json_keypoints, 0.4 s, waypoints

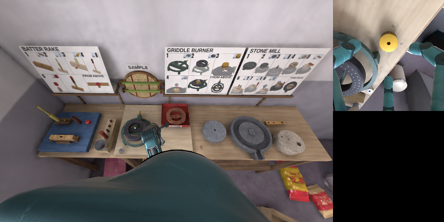R 358 168 935, 0 0 -100, -97 -26 0, 89, tips 0 -60 153, 42 24 153, -42 24 152. Base. Camera 98 18 1715, 53 14 -84, 26 -97 0
{"arm": {"points": [358.9, 168.0, 1054.8, 411.0, 182.2, 934.6, 305.8, 154.1, 935.0], "thumb": [0.0, -60.3, 152.7], "index": [42.3, 24.4, 152.6], "middle": [-42.4, 24.5, 152.4]}, "base": [0.0, 0.0, 0.000]}

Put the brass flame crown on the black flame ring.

{"arm": {"points": [359.1, 168.3, 1020.8, 401.9, 180.0, 900.8, 315.8, 157.3, 900.9], "thumb": [0.0, -43.9, 152.7], "index": [36.4, 20.5, 152.6], "middle": [-36.3, 21.0, 152.4]}, "base": [-0.1, 0.0, 0.000]}
